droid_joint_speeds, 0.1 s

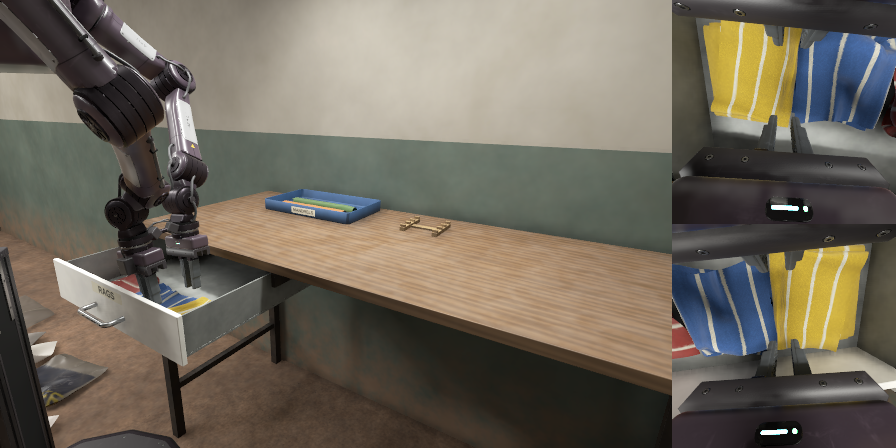R joints 38 1 -115 72 -47 -50 116, 214 31 782, 13 -6 -99, 63 -77 13, 19. L joints 52 27 -123 84 -27 -26 -2, 298 98 782, 4 -14 -99, -63 77 -13, 19. Torso joints 945. Base. Camera 374 -869 1202, 28 92 -28, 96 -29 0

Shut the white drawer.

[0.19, 0.13, 0.03, 0.32, -0.16, 0.20, 0.18, 0.83, 0.13, 0.01, 0.10, 0.17, -0.42, -0.05, 0.23, 0.83, 0.006, 0.000, 0.000, 0.00]
